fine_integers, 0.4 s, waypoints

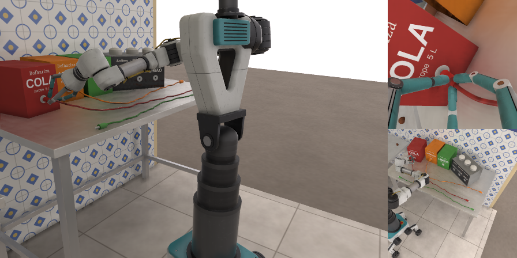R 648 273 885, 78 26 -56, -53 -18 -83, 9, tips 0 -13 198, 10 3 200, -9 5 199. Base. Camera -533 671 1178, 66 -67 -33, -70 -71 4
64843,27271,88545,-18384,13166,-7024,935,0,-1258,19780,981,307,19988,-888,534,19944,0,0,0

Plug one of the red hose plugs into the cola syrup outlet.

65525,27617,88581,-18372,13170,-7018,0,0,-661,19616,-435,-394,19320,464,-311,19397,0,-27,0
